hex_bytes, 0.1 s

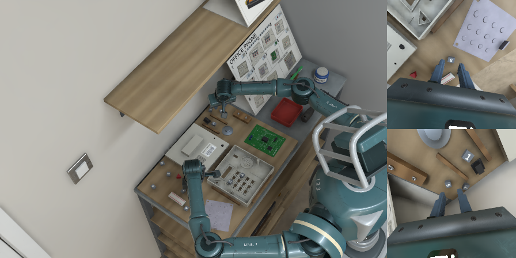R -2 1570 1199, -9 94 33, -96 0 -27, 29. L -107 1572 771, 0 100 0, -3 -1 -100, 33. Base. Camera 1639, -6 82 57, 100 8 0

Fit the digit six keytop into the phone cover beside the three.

800800800800800800BCA8077FD83480D7FB80EB32800800800
